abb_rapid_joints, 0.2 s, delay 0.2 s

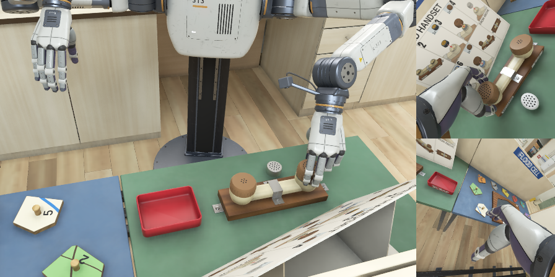R joints 93 74 -62 119 -100 90 -138, 486 -332 224, 0 0 -100, 100 0 0, 96, tips 15 -12 123, 21 106 124, 4 106 125, -13 107 122, -28 104 102. L joints 115 50 -121 102 75 -50 51, 617 234 80, 0 1 -100, -99 15 0, 64, tips 15 -7 124, 24 -86 125, 6 -86 126, -10 -41 66, -22 -40 59. Torso joints 557. Camera 1240 -24 701, -75 2 -66, -1 100 5
T_ROB_R: MoveAbsJ [92.8,74.3,-62.0,118.7,-100.1,89.7,-137.8], vmax, fine, tool0;
T_ROB_R: g_MoveTo 96.0;
T_ROB_R: Set_thumb [15.0,-12.0,123.1];
T_ROB_R: Set_index [21.1,105.6,124.2];
T_ROB_R: Set_middle [4.0,106.3,125.3];
T_ROB_R: Set_ring [-12.5,106.7,121.6];
T_ROB_R: Set_little [-28.1,104.4,102.2];
T_ROB_L: MoveAbsJ [115.2,49.5,-121.1,101.7,74.6,-49.6,51.2], vmax, fine, tool0;
T_ROB_L: g_MoveTo 63.9;
T_ROB_L: Set_thumb [15.0,-7.1,124.1];
T_ROB_L: Set_index [23.9,-85.8,125.4];
T_ROB_L: Set_middle [6.4,-86.1,125.7];
T_ROB_L: Set_ring [-9.8,-40.5,65.7];
T_ROB_L: Set_little [-21.6,-39.6,59.1];
Set_torso [556.9];

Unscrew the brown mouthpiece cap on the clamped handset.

T_ROB_R: MoveAbsJ [92.7,74.3,-62.1,118.7,-100.3,89.6,-137.7], vmax, fine, tool0;
T_ROB_L: MoveAbsJ [103.5,53.2,-106.5,90.2,105.0,-48.2,-11.7], vmax, fine, tool0;
T_ROB_L: g_MoveTo 63.7;
T_ROB_L: Set_thumb [14.9,-7.3,124.1];
T_ROB_L: Set_index [23.8,-86.4,125.4];
T_ROB_L: Set_middle [6.6,-86.7,125.6];
T_ROB_L: Set_ring [-9.8,-40.5,65.4];
T_ROB_L: Set_little [-20.6,-38.6,60.0];
Set_torso [558.0];
